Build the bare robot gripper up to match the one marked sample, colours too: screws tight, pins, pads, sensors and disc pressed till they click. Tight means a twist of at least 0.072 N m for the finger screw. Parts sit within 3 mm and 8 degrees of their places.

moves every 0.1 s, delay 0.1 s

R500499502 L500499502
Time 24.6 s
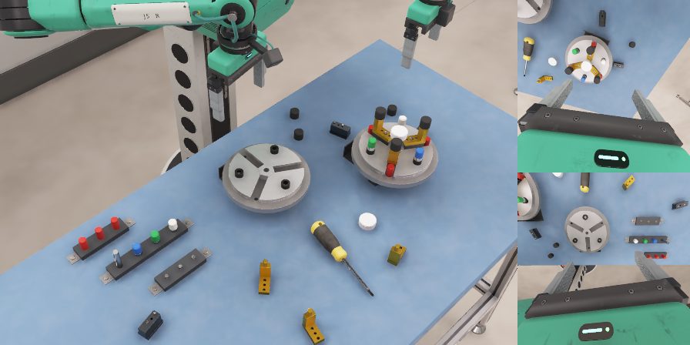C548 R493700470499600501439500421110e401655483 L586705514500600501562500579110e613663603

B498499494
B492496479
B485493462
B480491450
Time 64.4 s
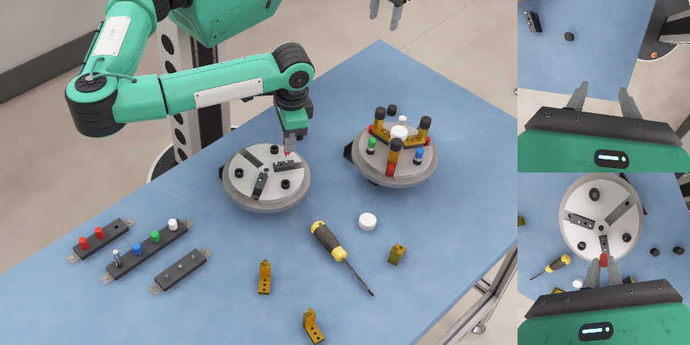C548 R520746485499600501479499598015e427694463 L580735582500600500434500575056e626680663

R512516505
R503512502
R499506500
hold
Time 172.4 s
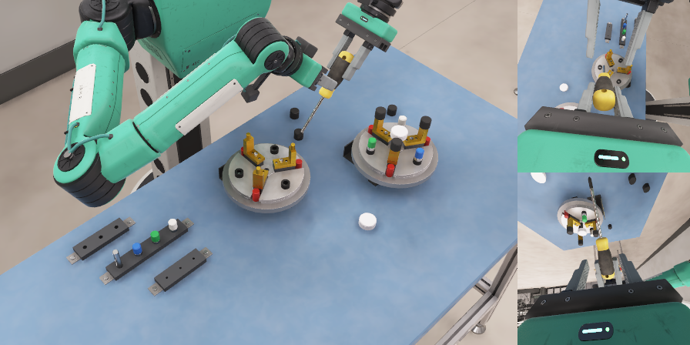C548 R532701488553571546434500576056e427704431 L541706497450575456433499574033e612677603

R497507478495500505500 L493498498511488503500
R496514465493500508500 L489498496517480505500e492476484
R494518454491500511500 L485497494520475506500e488469479
R493521445489500513500 L484496494521472506500e485467477
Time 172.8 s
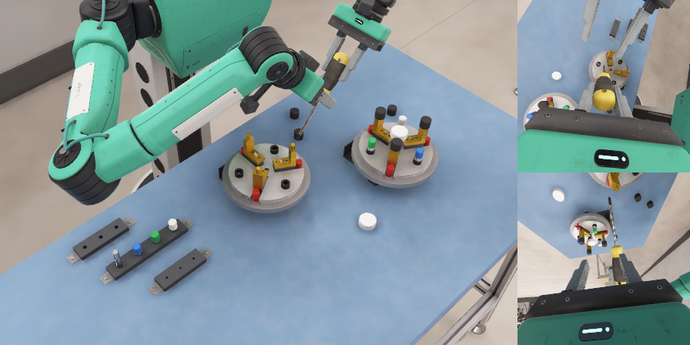C548 R531706474544581539434500575056e426702431 L537705495456582462416479551033e608667596

R493522440487500514500 L485494494520470505500
R493522439486500514500 L486493495520470504500
R494521439486500515500 L486493495519469503500
R494520437487501515500 L485494495518468502500
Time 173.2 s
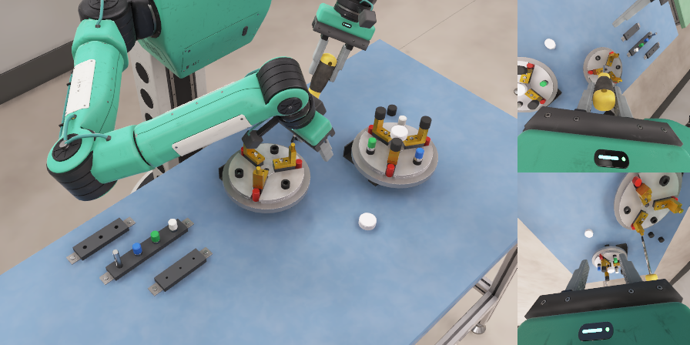C548 R528716447525594523434500575056e427698431 L531703492467590471406465500033e600652586

R493518440487501514500 L485495494517468502500e472467478
R493518446488500513500 L485497495516467501500
R495516455489500511500 L485498495515466500500
R497514465491500508500 L486499495514466499500
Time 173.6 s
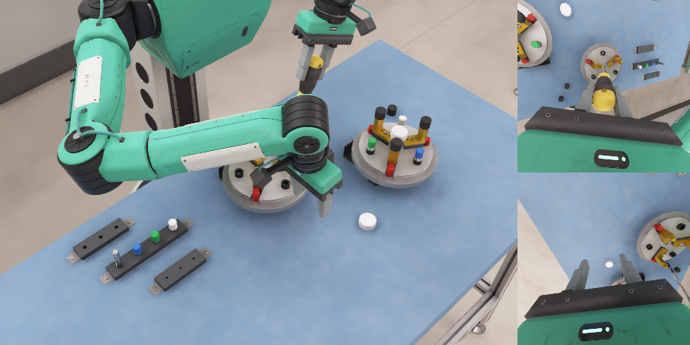C548 R526725423507600507434499575056e433695431 L525702489478596481420471447033e587638578

R498511474493500506500 L486502495514466498500
R498507484495500504500 L486505495512466497500
R499503493 L486509495511466496500
R500500499 L485513496510466496500e460483477
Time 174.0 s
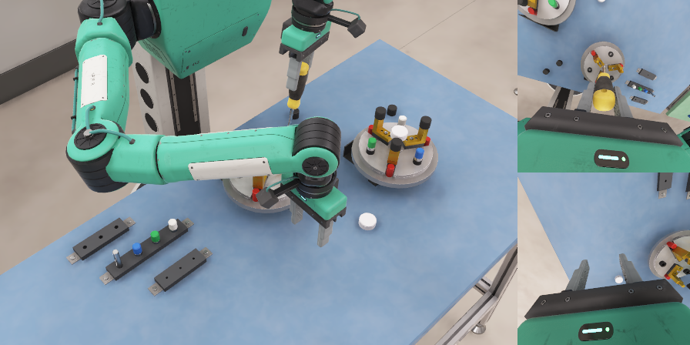C548 R525728414500600501434500575056e435694431 L520704487489599490452486413033e576630571

L487515497508468495500
L490515497506473495500
L493513498504480496500
L496509500503488498500
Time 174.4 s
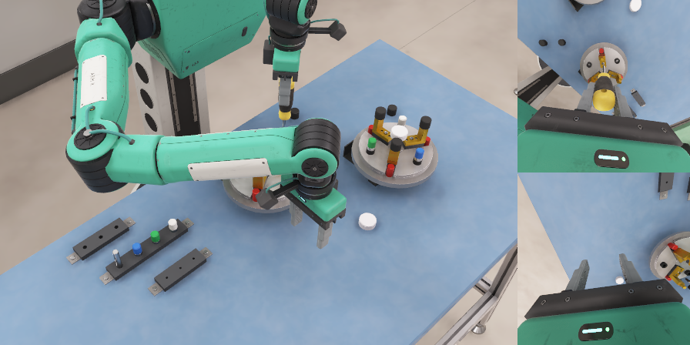C548 R525729414500600500434500575056e435694432 L514712484499600499497499400033e557623561

L498504501501494499500
L499501501
hold
L500499502500500500500
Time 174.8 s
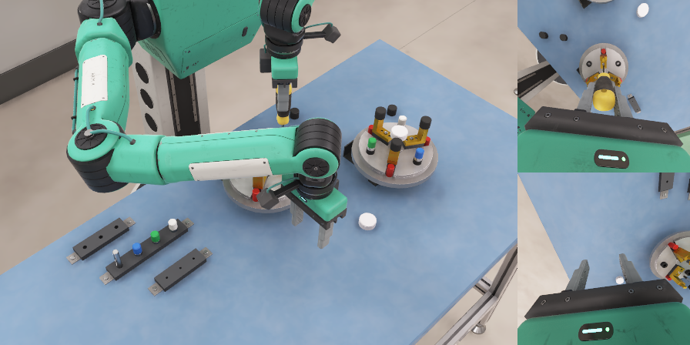C548 R525728414500600500434500575056e435694432 L513713484500600501502501400033e555623560

L500499502
hold
hold
R501499503
L501499503
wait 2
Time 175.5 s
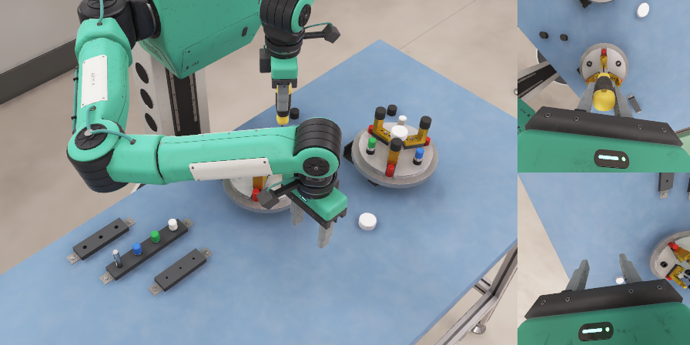C548 R525729415501600500434500575056e436694432 L514713484500600501502501400033e555623560

hold
L499504501500501500500
L499510500500502500500
L500512501500502500500
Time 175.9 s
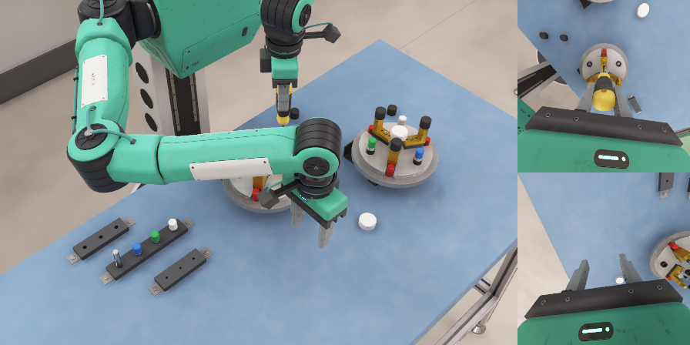C548 R525729415501600500434500575056e436694432 L513715484500600501501501400033e555624559

L500510502500504500500
L500505502500514500500
L500503502500526501500
L501504502500541501500
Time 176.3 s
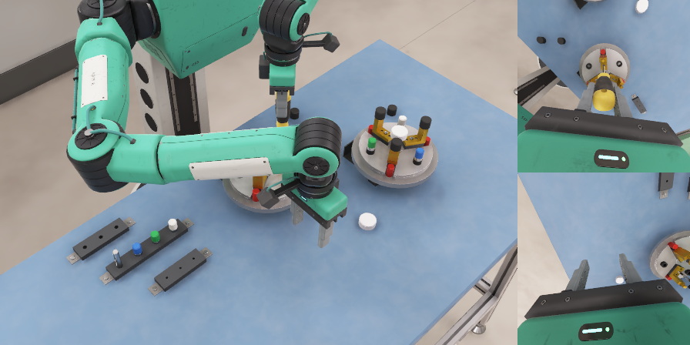C548 R525728415501600500434500575056e436694432 L513718484501600501486501401033e558627557

L501504502500553501500
L502504502500557501500
L502504502500558501500e524526493
L502504502500559501500e521525493
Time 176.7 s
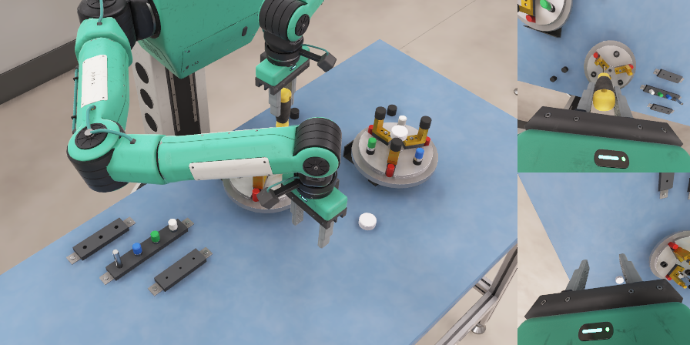C548 R525729415501600500434500575056e436695432 L514718484500600501421501439033e568636555

L501504502499559500500
L501504502499559500500
L502504502500559501500
L502504501500559501500e515526493
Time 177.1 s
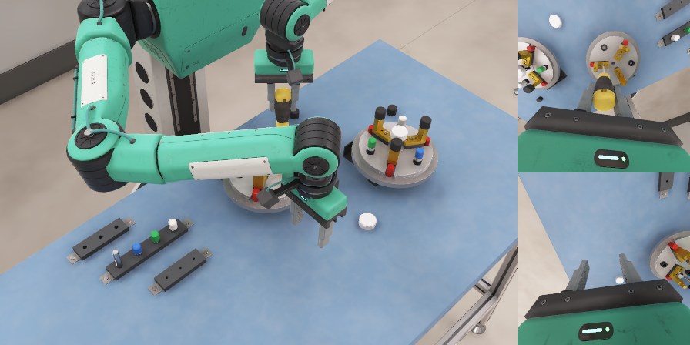C548 R525729415501600500434500575056e436694432 L514718485501600501403500523033e576646552

L501504501500559501500e512523494
L501504501499558500500
L501504501499559500500
L501504501500559500500
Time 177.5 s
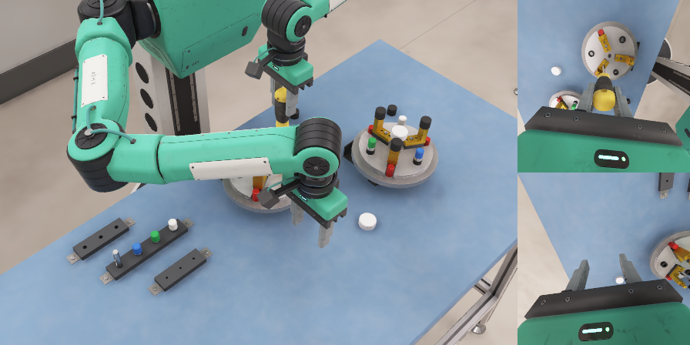C548 R525729415501600500434500575056e436694432 L514718484500600500455500589033e580655550

L501504501500558501500
L500504501500559501500e506521494
L500504501500559500500e504519494
L500504501500559500500e504520494
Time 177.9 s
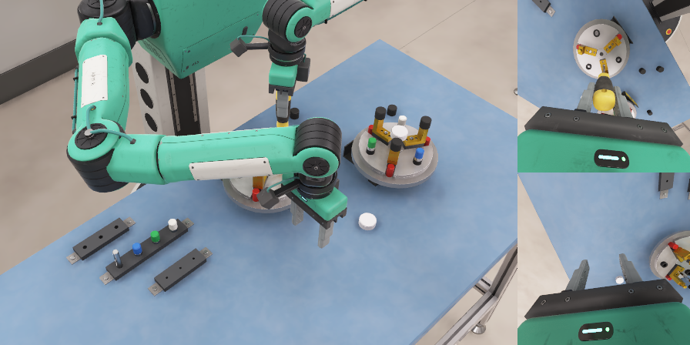C548 R525729415501600500434500575056e436694432 L514718484500600501530499595033e582661548

L500504501500558500500e504520494
L500504501500558500500e503519494
L500504502500557500500e503519495
L500504502500547500500e502515496
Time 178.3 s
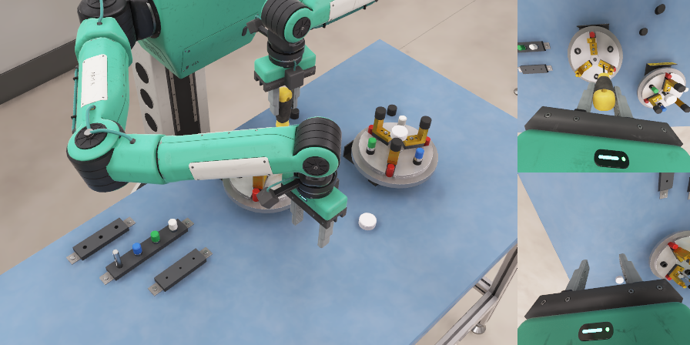C548 R525728415501600500434500575056e436694432 L514718484500600501593500538033e583668546

L500504502500534500500
L500504502500519500500
hold
hold
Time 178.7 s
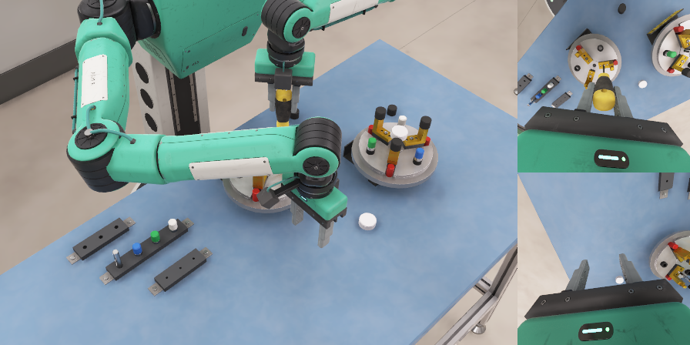C548 R525729415501600500434500575056e436694432 L514718484500600500599500486033e584672545

L500497501501488500500
L500492500501473500500
L500491501500458500500
L500495503500448500500e498484505
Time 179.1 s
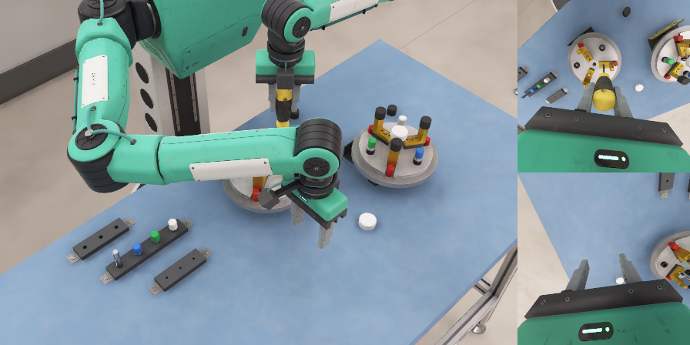C548 R525729414500600500434500575056e436694432 L514716483500600501599500513033e583669545

L500498503500443500500e498483506
L501498502500442500500
L501498502500442500500
L501499502500441500500
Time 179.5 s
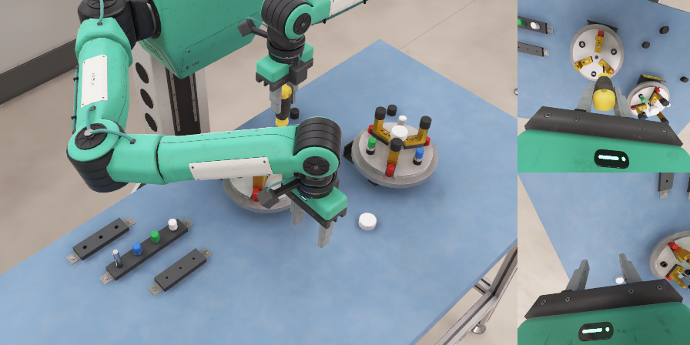C548 R525728415501600500434500575056e435694432 L514715484500600501564499577033e582663547

L500499502500441500500e495481506
L499499502500441500500
L499498503500442499500
L500499503500442499500
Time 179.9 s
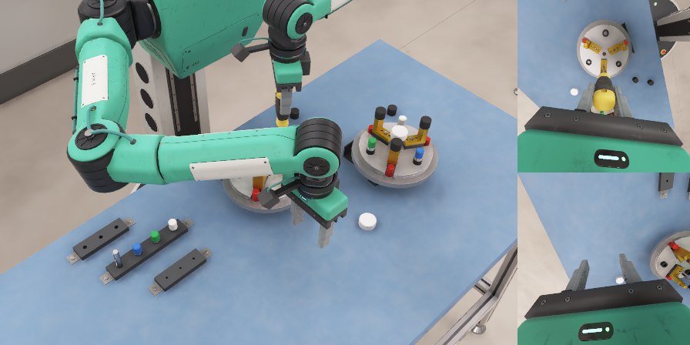C548 R525729415500600500434500575056e435694432 L514715484500600501469499595033e579653550

L500499502499442500500e491480506
L500499502499442500500
L499498502500442500500
L499498502500442500500e485479505
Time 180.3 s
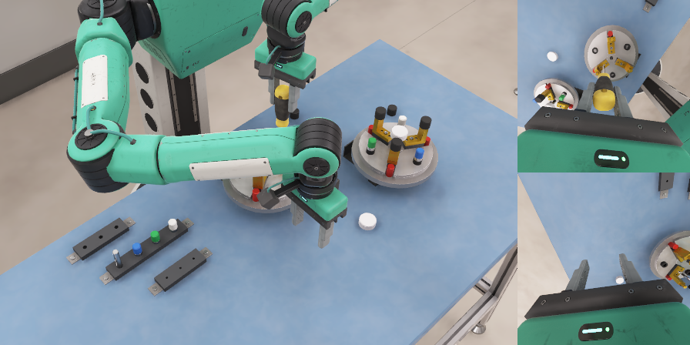C548 R525729415500600500434500575056e435694432 L514716484500600500407500537033e575644553

L500499501500442500500
L500499502500441500500
L499500502500441500500e480477505
L499500502500442499500
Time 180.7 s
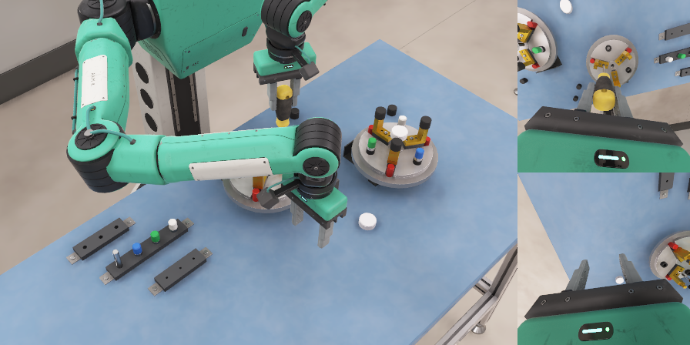C548 R525729414500600500434500575056e435694432 L514716484500600501408500461033e569636556

L499499501500442499500
L500499501500443500500
L501499501500454500500
L501499501500467500500
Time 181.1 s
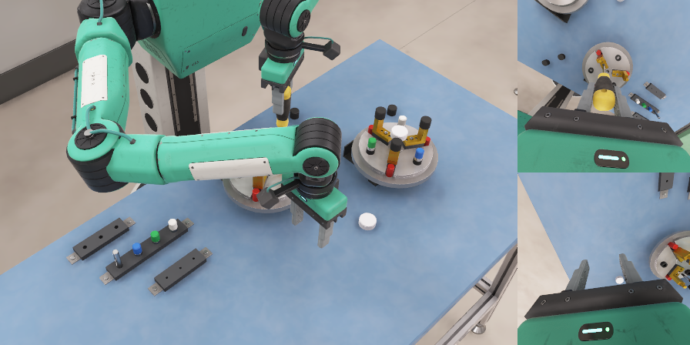C548 R525729415501600500434500575056e436694432 L513716484500600501471501404033e559626558

L500499501500482500500
L500499502500494500500
hold
hold
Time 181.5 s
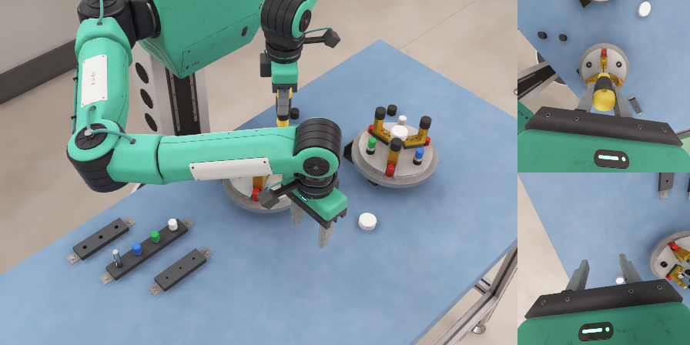C548 R525729415500600500434500575056e436694432 L514716484500600501502501400033e555623559

L500504502500502500500
L500509501500506500500
L500507501500515500500
L500503502500527500500
